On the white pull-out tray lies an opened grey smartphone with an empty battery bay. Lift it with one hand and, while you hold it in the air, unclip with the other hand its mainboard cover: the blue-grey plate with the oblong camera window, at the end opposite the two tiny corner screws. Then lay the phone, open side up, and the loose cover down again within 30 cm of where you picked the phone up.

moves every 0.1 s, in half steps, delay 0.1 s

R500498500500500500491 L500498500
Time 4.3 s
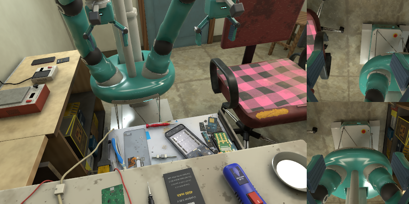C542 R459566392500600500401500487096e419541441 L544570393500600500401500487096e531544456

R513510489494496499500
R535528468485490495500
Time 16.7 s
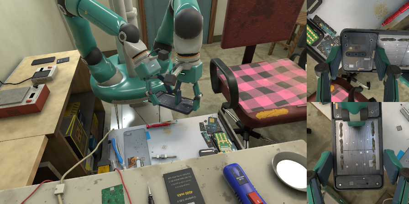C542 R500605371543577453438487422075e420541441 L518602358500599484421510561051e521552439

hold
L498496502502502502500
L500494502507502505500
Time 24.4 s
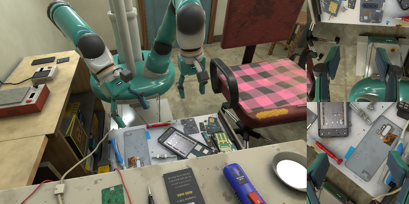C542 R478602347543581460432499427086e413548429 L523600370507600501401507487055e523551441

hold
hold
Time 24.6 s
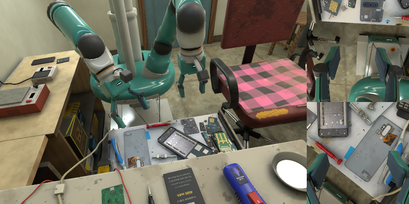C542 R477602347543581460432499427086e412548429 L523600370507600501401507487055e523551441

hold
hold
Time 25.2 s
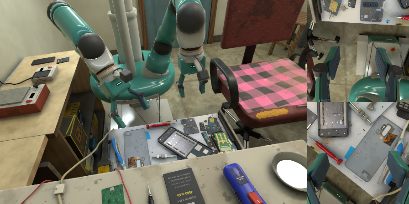C542 R477602347543581460432499427086e412548429 L523600370507600501401507487055e523551441

done
